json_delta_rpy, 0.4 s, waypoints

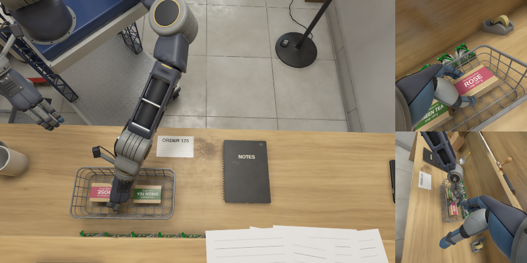R 492 -288 1025, 0 0 -100, 100 0 0, 81, tips 13 -10 103, 18 89 104, 3 90 105, -11 90 102. L 703 -334 805, -31 -29 -91, -72 70 2, 49, tips 12 -10 105, 20 -71 105, 5 -72 105, -9 -36 47. Camera 903 -210 1571, -20 25 -95, 70 72 4

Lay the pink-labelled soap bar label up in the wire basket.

{"right": {"position": {"x": -0.1, "y": 0.0, "z": 0.0}, "rotation": {"roll": 0.0, "pitch": -0.1, "yaw": 0.0}}, "left": {"position": {"x": 0.0, "y": 0.2, "z": -29.5}, "rotation": {"roll": -0.3, "pitch": 0.3, "yaw": -0.1}, "grip": 0.42, "thumb": {"thumb_x": 2.9, "thumb_y": -32.8, "thumb_z": -8.9}, "index": {"index_x": -1.4, "index_y": 17.9, "index_z": -2.4}, "middle": {"middle_x": -0.6, "middle_y": 16.0, "middle_z": -3.2}, "ring": {"ring_x": 0.0, "ring_y": 0.0, "ring_z": -0.1}}}
